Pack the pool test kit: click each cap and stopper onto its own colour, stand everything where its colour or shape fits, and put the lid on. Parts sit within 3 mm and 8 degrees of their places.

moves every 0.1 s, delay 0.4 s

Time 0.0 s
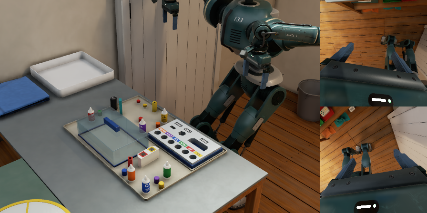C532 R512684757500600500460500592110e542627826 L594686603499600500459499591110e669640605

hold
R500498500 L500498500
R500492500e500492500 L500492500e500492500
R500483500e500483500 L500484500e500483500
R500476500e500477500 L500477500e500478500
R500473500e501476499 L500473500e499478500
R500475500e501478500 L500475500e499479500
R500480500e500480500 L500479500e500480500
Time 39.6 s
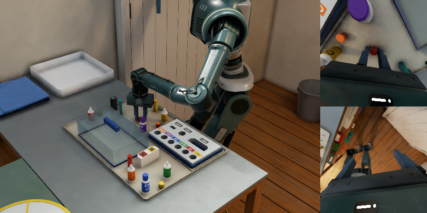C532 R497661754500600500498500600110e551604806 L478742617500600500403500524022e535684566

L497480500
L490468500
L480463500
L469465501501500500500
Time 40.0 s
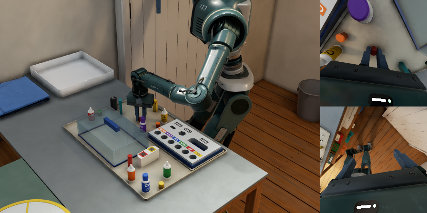C532 R497661754500600500498500600110e551604806 L478742617500600500403500524019e535684566

L461470501
L456477500e467490518
L454483500
L452488500
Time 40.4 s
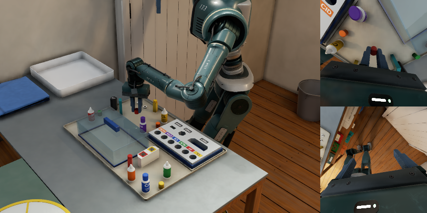C532 R497661754500600500498500600110e551604806 L470727617500600501403499524019e528681568

L451493501
L450497501
L449501500
L455505500
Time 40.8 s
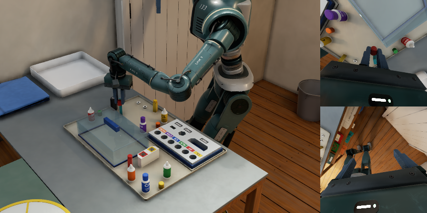C532 R497661754500600500498500600110e551604806 L451719617500600501403500524019e514677577

L463508500499499501500
L475509499
L487508499
L495506499
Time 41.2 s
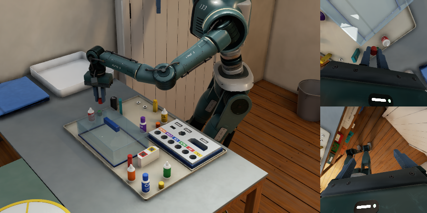C532 R497661754500600500498500600110e551604806 L431718618501600501403500525019e501671592

L498503500
hold
hold
hold
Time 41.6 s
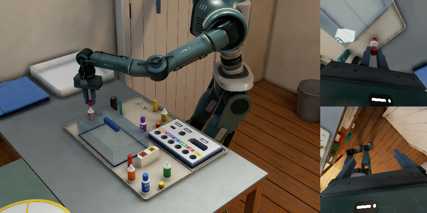C532 R497661754500600500498500600110e551604806 L424721618500600500403500524019e497669599

L500503500
L500506500
L501510500499500500500
L501513500
L500513500
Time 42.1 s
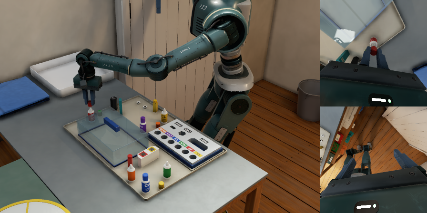C532 R497661754500600500498500600110e551604806 L423722618500600500403500524019e497669599

L500511500
L500511500
L501514500
L501515500
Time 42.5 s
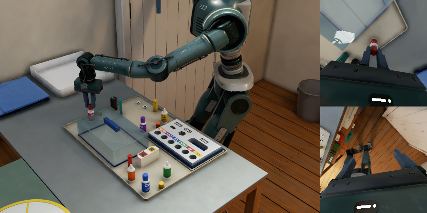C532 R497661754500600500498500600110e551604806 L424727618500600499403500524019e497670600

L501513499
L501503500
L501494500
L501493500
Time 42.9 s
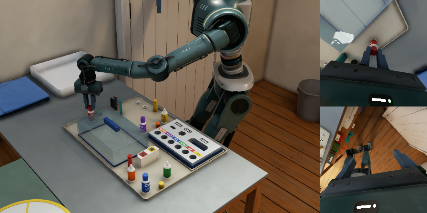C532 R497660754500600500498500600110e551604806 L424728618499600499403499524019e497671601

L500494500
L500498500
hold
hold
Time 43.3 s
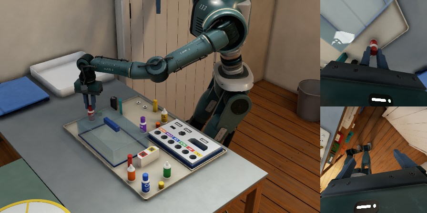C532 R497661754500600500498500600110e551604806 L424726618500600499403500524019e497671600

hold
L500504500
L500508500
L500507500
hold
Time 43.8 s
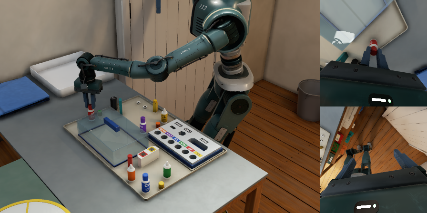C532 R497661754500600500498500600110e551604806 L424726618500600499403500524019e497670600

hold
hold
L500501500500500500513
hold
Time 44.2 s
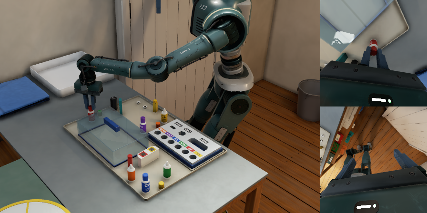C532 R497660754500600500498500600110e551604806 L424728618500600499403500524019e497671600

hold
hold
L500494500
L500483501501500500500e499492493
L505478509
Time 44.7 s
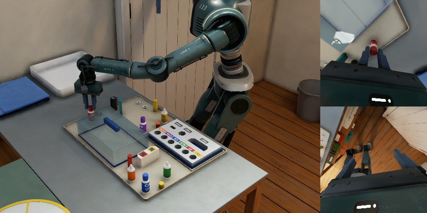C532 R497661754500600500498500600110e551604806 L424728618500600499403500524032e497671600

L513484522
L517501528
L515521525
L510532517
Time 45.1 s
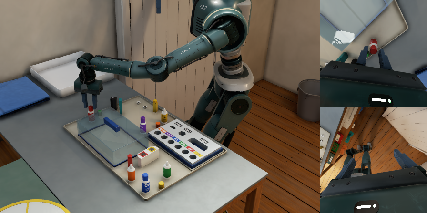C532 R497661754500600500498500600110e551604806 L424723619499600500403499524032e497669598

L505533510
L502525504
L501516501
L500506500
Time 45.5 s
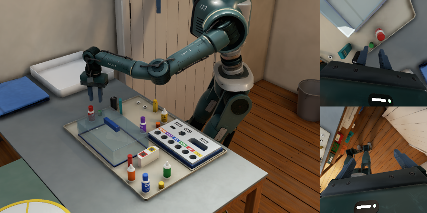C532 R497661754500600500498500600110e551604806 L430727629499600500403499524032e500675598

hold
hold
L500500500
hold
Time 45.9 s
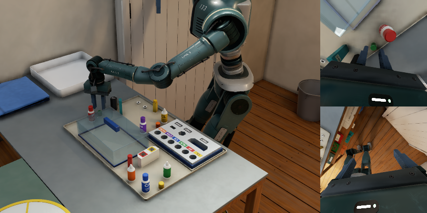C532 R497661754500600500498500600110e551604806 L431736630500600500403500524032e501678600

L500504500500501500500
L500510500
L500514500
L500514500
L500509500
L500504500
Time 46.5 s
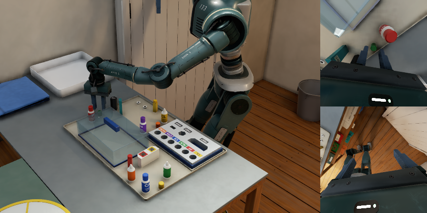C532 R497661754500600500498500600110e551604806 L431737630500600500403500524032e501679601

hold
hold
L500500500500500500468
hold
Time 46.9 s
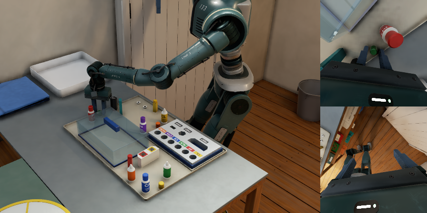C532 R497661754500600500498500600110e551604806 L431742631500600500403500525032e501680602

hold
hold
L500497500
L501485499
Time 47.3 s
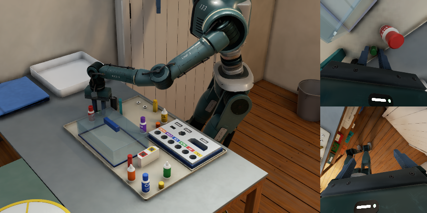C532 R497661754500600500498500600110e551604806 L431742630500600500403500525020e501680602

L502471497
L506459491e502487479
L512455484
L519459473
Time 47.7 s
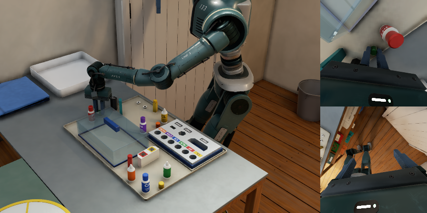C532 R497661754500600500498500600110e551604806 L431739630500600500403500525019e501680601

L525469466
L530483460
L533494456
L533500455
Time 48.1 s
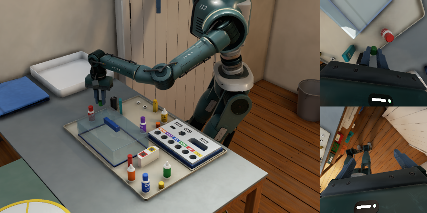C532 R497661754500600500498500600110e551604806 L436722624499600500403499525019e504675590

L533501455
L533500456e539490465
L533500456
L533500455
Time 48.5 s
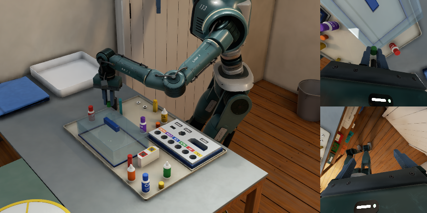C532 R497661754500600500498500600110e551604806 L449718605499600500403499525019e517675573

L533500455
L533500455
L533500455
L532500456
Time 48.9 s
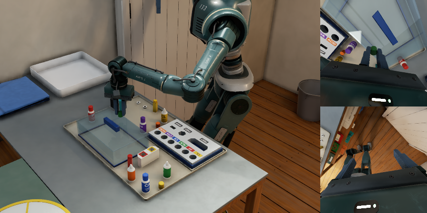C532 R497661754500600500498500600110e551604806 L460718589499600500403499524019e529671562

L533500455
L533500456
L533500456
L533501455
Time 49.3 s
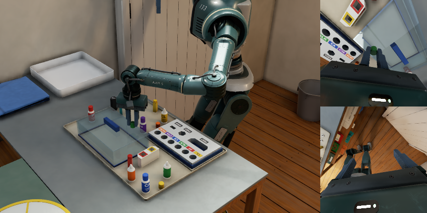C532 R497661754500600500498500600110e551604806 L476718567499600501403499524019e550659550

L532502455
L533503455
L532504457
L526505464
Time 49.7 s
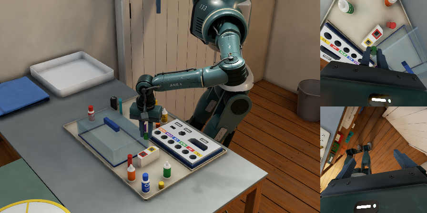C532 R497661754500600500498500600110e551604806 L490719548499600501403499524019e563642547

L519506474
L512506484
L506505492
hold
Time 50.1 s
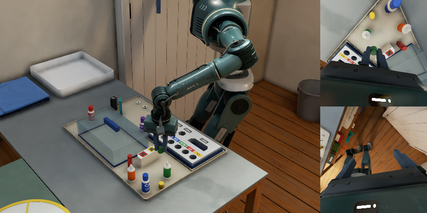C532 R497661754500600500498500600110e551604806 L502720530499600501403499524019e567630548

hold
hold
hold
L500503501
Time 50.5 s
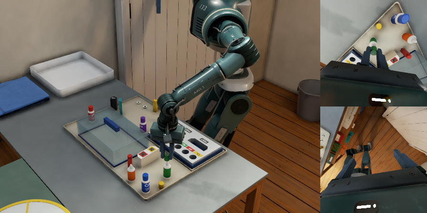C532 R497661754500600500498500600110e551604806 L506722525500600501403500524019e568630548

L500507501
L501511501
L500513500
L500512500
L500511500
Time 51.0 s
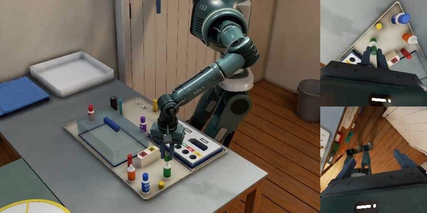C532 R497661754500600500498500600110e551604806 L506724525500600501403500524019e567630548

L501512500
L501513500
L501514500
L501511501
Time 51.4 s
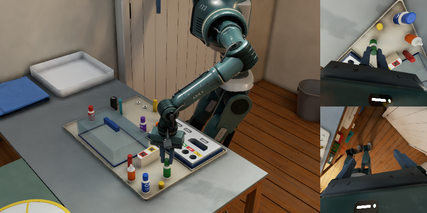C532 R497661754500600500498500600110e551604806 L506728525500600501403500524019e566633547

L501502501
L501494501
L500492501
hold
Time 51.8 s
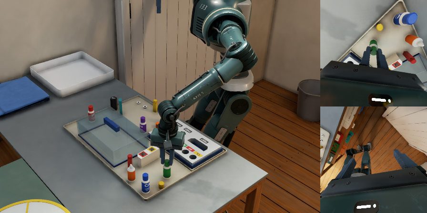C532 R497661755500600500498500600110e551604806 L506729525499600500403499524019e566634547

hold
hold
L500504500
L500507501499500501500
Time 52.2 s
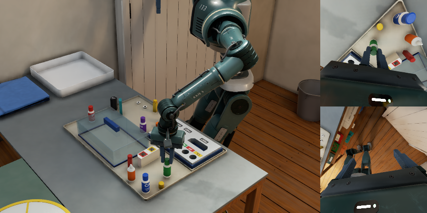C532 R497661754500600500498500600110e551604806 L506727526500600501403500524019e567632547

L500506501
hold
L500501500
hold
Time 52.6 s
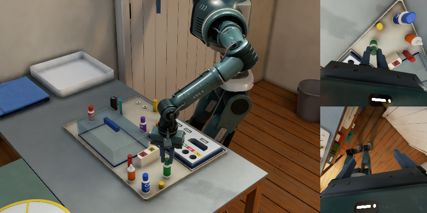C532 R497660754500600500498500600110e551604806 L506728526500600500403500524019e567632547

hold
hold
L500501500500500500513
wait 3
L500493500
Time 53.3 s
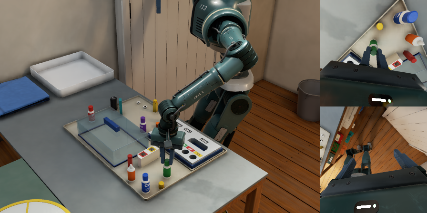C532 R497661754500600500498500600110e551604806 L506729526499600500403499524020e567633547

L500482499501500499500
L496478490
L491484474
L488501467
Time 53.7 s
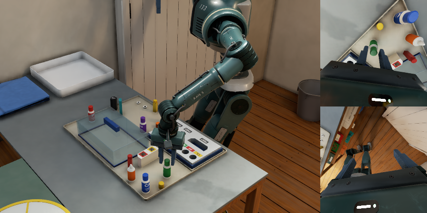C532 R497661754500600500498500600110e551604806 L506729526499600500403499524032e567632547

L489521470
L493533481
L496533490
L499525495
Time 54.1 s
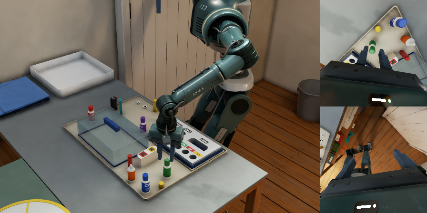C532 R497661754500600500498500600110e551604806 L503722519500600501403500524032e565636547

L500516498
L500508499
hold
hold
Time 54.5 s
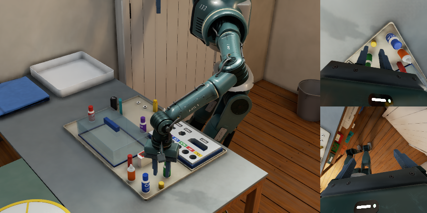C532 R497661754500600500498500600110e551604806 L501734512500600501403500524032e560650547

hold
L500506501
L500513501
L500515501
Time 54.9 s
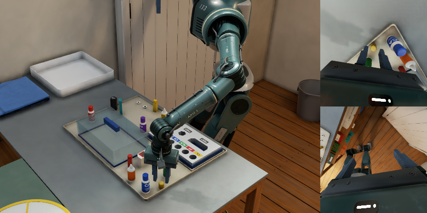C532 R497661754500600500498500600110e551604806 L501737512500600501403500524032e559651548

L500512500
L500507500
hold
hold
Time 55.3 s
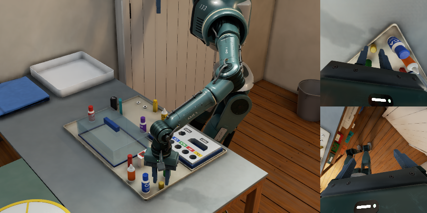C532 R497661754500600500498500600110e551604806 L501741512500600501403500524032e559653548

hold
L500500500500499500468
hold
hold
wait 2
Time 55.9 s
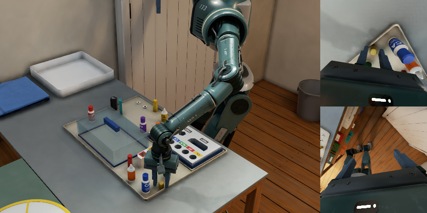C532 R497661754500600500498500600110e551604806 L501743512500600501403500524032e558655548

hold
L500492500
L500478501500499500500
L500462503500498500500
L500451508500497500500
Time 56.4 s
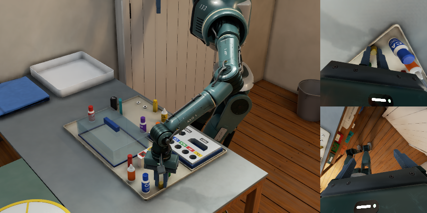C532 R497661754500600500498500600110e551604806 L501743512500600501403500523019e558655548

L500453519500496500500
L501465533501496500500
L502480545501496500500
L502492552501495500500
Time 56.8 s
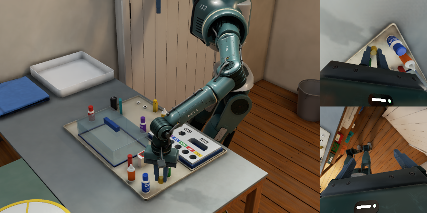C532 R497661754500600500498500600110e551604806 L501732513500600500402500521019e562644547

L502498556501495500500e507486502
L501500556501496500500e506491502
L500500557500496500500
L502501558500496499500
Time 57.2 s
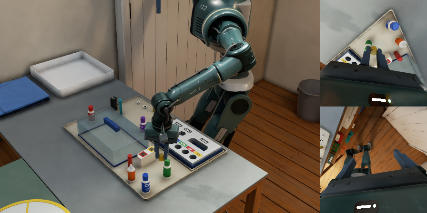C532 R497661754500600500498500600110e551604806 L501718528500600500401500515019e567629548

L501500556501496500500
L501501556501496500500
L501500557501495500500
L501500557500495500500
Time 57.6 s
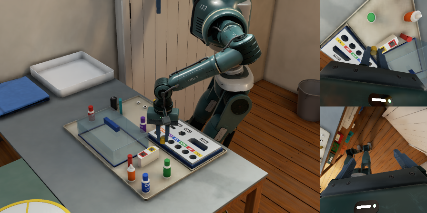C532 R497661754500600500498500600110e551604806 L502718549500600500400500510019e569627548

L501501556500496500500
L501502557501496500500
L501503556501495500500
L501504557500495500500e471559509
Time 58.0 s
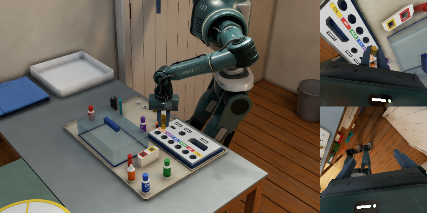C532 R497661754500600500498500600110e551604806 L503718576500600501400500503019e566633547

L501506550500496500500e471553513
L501506539500497500500e476543515
L501506526
L501506514
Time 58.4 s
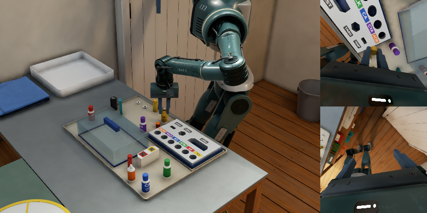C532 R497660754500600500498500600110e551604806 L504718600500600501400500496019e557655549

L500504506
hold
hold
hold
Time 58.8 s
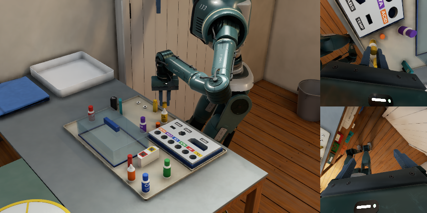C532 R497661754500600500498500600110e551604806 L504721615500600501400500493019e549669554

L500503500
L500507500
L500511500
L500513500
L500512500
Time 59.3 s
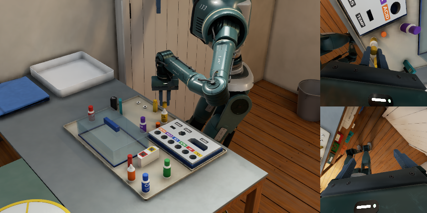C532 R497661754500600500498500600110e551604806 L504721616500600501400500493019e549670554

L500511500
L500512500
L501514500
L501514499
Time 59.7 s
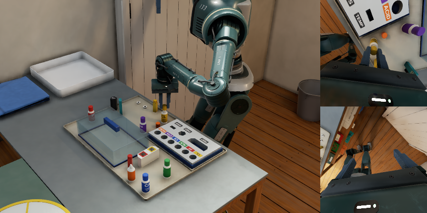C532 R497661754500600500498500600110e551604806 L504725616500600501400500493019e550671554

L501511499
L501500499
L501491500
L500489500
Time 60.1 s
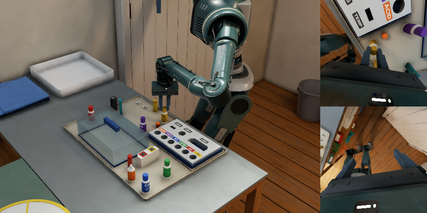C532 R497661754500600500498500600110e551604806 L504728616499600501400499493020e550672555

hold
hold
hold
L500506500
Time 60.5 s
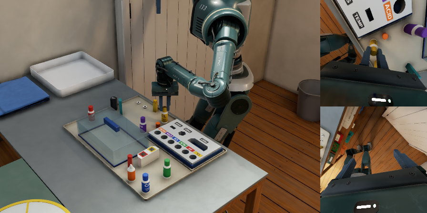C532 R497661754500600500498500600110e551604806 L504726616500600501400500493019e550671554

L500511500
L500509500
hold
hold
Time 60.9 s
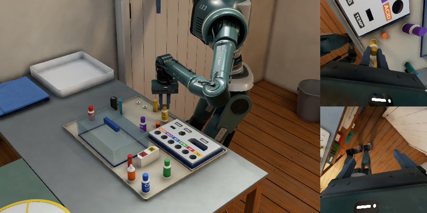C532 R497660754500600500498500600110e551604806 L504726616500600501400500493019e550671555

L500502500500500500510
hold
hold
hold
